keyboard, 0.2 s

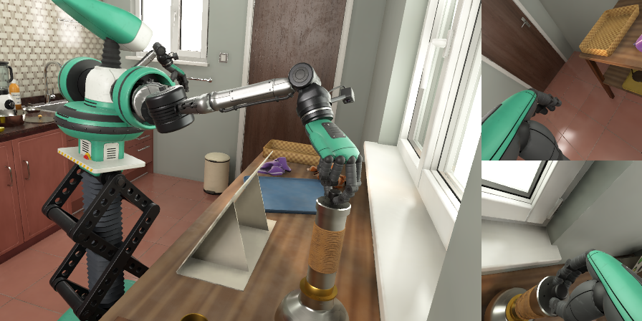R 195 246 608, 1 100 1, 50 0 -87, 16, tips 16 31 124, 24 62 125, 6 63 125, -10 43 56, -22 42 50. L -305 230 1826, 0 100 0, -67 0 -74, 96, tips 15 12 123, 21 -106 124, 4 -106 125, -13 -107 122, -28 -104 102. Base. Camera 597, 2 30 95, 100 -7 0

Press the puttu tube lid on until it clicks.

R> f5 w1 x15
